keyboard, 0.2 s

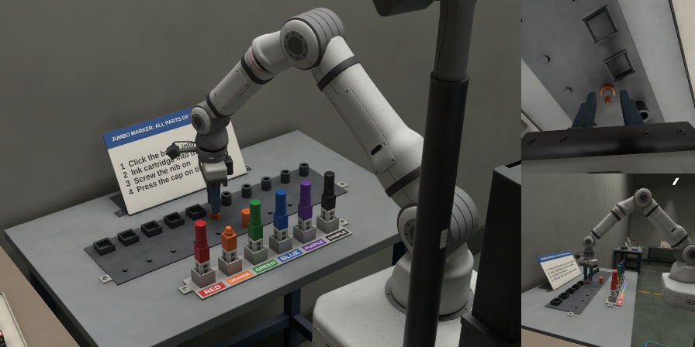R -116 995 1611, 0 100 0, -24 0 97, 34. Base. Camera 1036, 0 49 87, 100 1 0

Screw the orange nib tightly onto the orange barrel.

> f13
